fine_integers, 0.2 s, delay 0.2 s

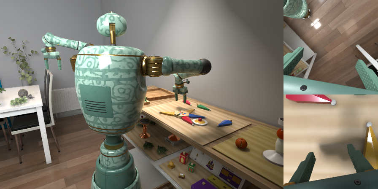R 497 -343 935, 19 -10 -98, -47 -88 0, 68. L 166 580 1199, 0 0 -100, 0 100 0, 110. Base. Camera -845 -490 1372, 90 32 -28, 33 -94 0
49725,-34331,93492,29841,-7511,3182,6753,16556,57991,119922,-1,-31405,-18,11000,0,0,0

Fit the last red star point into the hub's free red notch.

61200,-36523,93077,31133,3839,6075,6753,16553,57977,119932,-1,-31413,-16,11000,16,-14,6
